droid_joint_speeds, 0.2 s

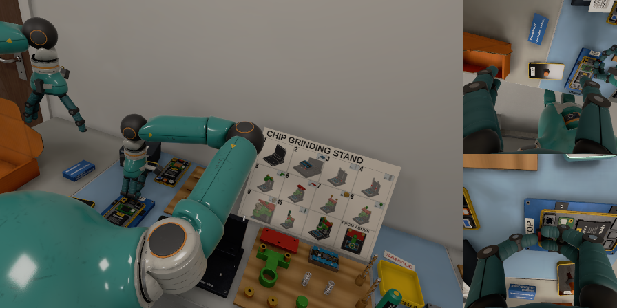R joints 131 49 -87 112 -77 80 94, 427 -20 49, 1 0 -100, -100 6 -1, 4, tips 0 -12 130, 12 10 131, -12 9 131. L joints 153 81 -90 108 -57 100 -30, 436 213 242, 0 0 -100, 0 -100 0, 126, tips 0 75 145, 12 -74 147, -12 -74 147. Torso joints 341. Base. Camera -237 -314 687, 84 4 -54, 14 -98 16

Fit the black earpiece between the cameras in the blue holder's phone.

[-0.01, -0.13, -0.04, 0.07, -0.05, -0.10, 0.61, 1.00, 0.000, 0.000, 0.000, 0.000, 0.000, 0.000, 0.000, 0.000, 0.000, 0.00, 0.00, 0.00, 0.00, 0.00, 0.00, 0.00, 0.00, 0.000, 0.000, 0.000, 0.000, 0.000, 0.000, 0.000, 0.000, 0.000, 0.000, 0.000, 0.000, 0.00]
